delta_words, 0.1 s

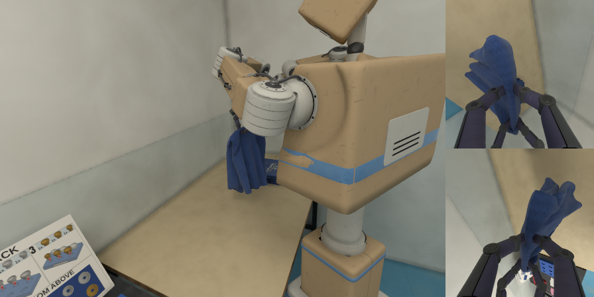R 122 255 1118, -59 80 12, 59 53 -61, 0, tips 0 6 142, 0 23 145. L 53 254 1051, -26 84 47, -59 -53 61, 1, tips 0 -5 143, 0 -23 145. Base. Camera 692, -3 31 95, 100 9 0

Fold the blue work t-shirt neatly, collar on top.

R left 10 up 1 away 5 tipaway 2 cw 1 tipleft 2 close 1t500515490i500473489 L left 12 away 7 tipaway 2 cw 2 tipleft 2 close 1t500484489i500528488 B500500500
